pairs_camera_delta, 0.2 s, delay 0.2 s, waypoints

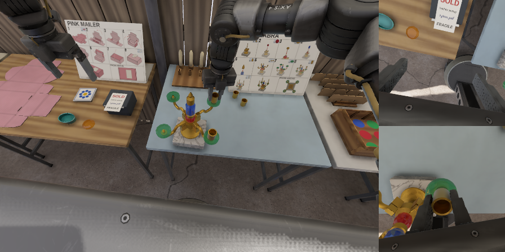R 103 -118 620, -1 55 83, 99 -9 7, 28. L -366 -163 488, 0 54 84, 99 10 -7, 110. Base. Camera 635, 0 -54 -84

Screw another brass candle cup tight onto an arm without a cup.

R: position x=+0 y=+1 z=+2 rotation rx=+0.5 ry=+32.4 rz=+49.1 grip=-28 | L: position x=+0 y=+0 z=+1 | base forward=+0 left=+0 turn_left=+0.0
